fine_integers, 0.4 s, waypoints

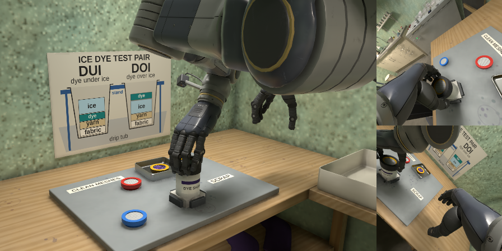R 447 -242 177, 0 0 -100, 97 26 0, 80, tips 15 -1 124, 21 94 125, 4 94 125, -13 95 122, -27 95 107. L 484 7 109, 0 0 -100, 24 -97 0, 67, tips 15 -5 125, 21 -88 126, 4 -88 126, -12 -88 122, -28 -90 109. Base. Camera -96 501 398, 74 -62 -26, -64 -77 2
44695,-24238,17664,-19164,-24878,-70,8029,1526,-100,12417,2119,9432,12545,381,9426,12541,-1250,9492,12153,-2726,9522,10690,48448,710,10921,-31137,-3853,15,6734,1506,-548,12451,2145,-8757,12554,424,-8807,12581,-1242,-8848,12196,-2797,-9034,10887,0,0,0

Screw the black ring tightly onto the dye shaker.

44705,-24277,17678,-19165,-24876,-81,8033,1534,-90,12420,2113,9460,12525,386,9446,12542,-1244,9467,12171,-2713,9505,10683,48468,684,10912,-31143,-3785,21,6733,1516,-575,12449,2141,-8793,12552,427,-8801,12580,-1240,-8866,12196,-2789,-8999,10903,4,0,0
